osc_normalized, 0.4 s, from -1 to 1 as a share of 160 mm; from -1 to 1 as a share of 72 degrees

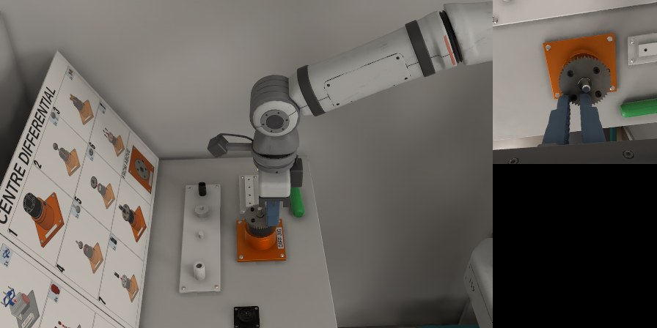R 562 -22 78, 0 0 -100, -2 -100 0, 10. Base. Camera 595 675 794, 1 -76 -65, -100 0 -2

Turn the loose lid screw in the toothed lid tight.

[0.019, 0.030, 0.000, 0.003, -0.002, -0.687, 0.99, 0.000, 0.000, 0.000]
